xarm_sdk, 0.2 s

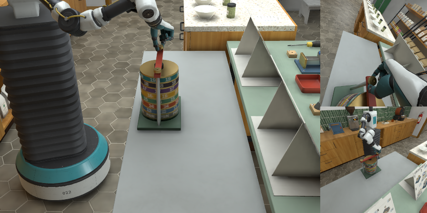R 512 -507 269, -1 0 -100, 75 66 -1, 10, tips 15 28 124, 15 65 125, 6 43 72, -9 40 64, -22 39 58. Base. Camera 169 -1889 878, 20 82 -54, 97 -25 -2
arm.set_servo_cartesian([512.3, -506.9, 268.5, -179.5, -0.1, 131.6])
arm.set_gripper_position(92)
arm.move_thumb(14.7, 28.4, 124.0)
arm.move_index(14.9, 64.5, 124.9)
arm.move_middle(6.2, 43.2, 72.0)
arm.move_ring(-9.4, 40.0, 64.5)
arm.move_little(-21.5, 39.5, 57.8)
base.move(0.0, 0.0, 0.0)

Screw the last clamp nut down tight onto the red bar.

arm.set_servo_cartesian([510.8, -506.5, 269.5, -179.8, 0.1, 108.1])
arm.set_gripper_position(0)
arm.move_thumb(18.7, 55.4, 114.0)
arm.move_index(19.9, 39.5, 114.9)
arm.move_middle(6.3, 43.2, 68.9)
arm.move_ring(-9.4, 40.0, 61.5)
arm.move_little(-20.5, 39.4, 55.8)
